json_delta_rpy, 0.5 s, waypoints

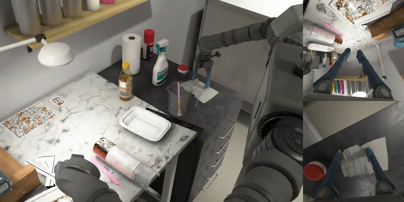R 364 -642 26, -4 -6 -100, -85 53 0, 87. L 581 319 287, 47 -53 -71, 86 45 24, 22. Camera 201 778 1047, 23 -72 -65, -93 -35 6

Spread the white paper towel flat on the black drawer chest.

{"right": {"position": {"x": -0.1, "y": -0.2, "z": -15.4}}, "left": {"position": {"x": 0.0, "y": -0.1, "z": 0.0}}}
